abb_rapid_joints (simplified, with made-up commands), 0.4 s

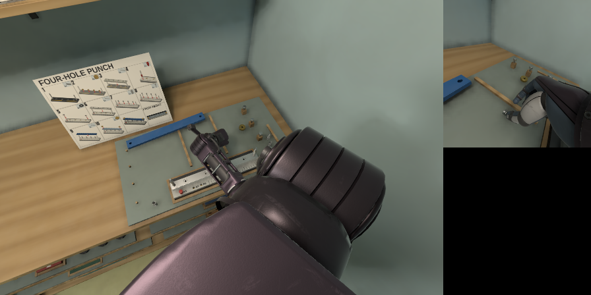R joints -1 4 12 88 -37 -71 110, 407 -362 68, 42 -11 -90, -26 -97 0, 9, tips 13 24 105, 13 55 106, 5 37 62, -9 34 56, -18 33 50. Torso joints 857. Base. Head -48 60. Camera 94 -52 761, 33 -37 -87, -75 -67 0
MoveAbsJ [-0.8,4.2,11.5,88.3,-37.0,-70.8,110.1], v10, fine, tool0;
g_MoveTo 9.0;
Set_thumb [12.6,24.0,104.8];
Set_index [13.1,54.5,105.6];
Set_middle [5.2,36.6,62.3];
Set_ring [-8.5,33.9,55.8];
Set_little [-18.0,32.9,50.4];
Set_torso [857.2];
Set_base [0.0,0.0,0.0];
Set_head [-48.3,60.2];

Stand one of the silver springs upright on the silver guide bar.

MoveAbsJ [4.7,0.7,14.0,77.4,-46.6,-70.7,125.4], v150, fine, tool0;
g_MoveTo 8.9;
Set_thumb [12.4,23.5,104.5];
Set_index [12.7,54.4,105.3];
Set_middle [5.1,36.5,61.4];
Set_ring [-7.8,34.0,55.3];
Set_little [-17.4,32.6,50.2];
Set_head [-48.2,60.2];
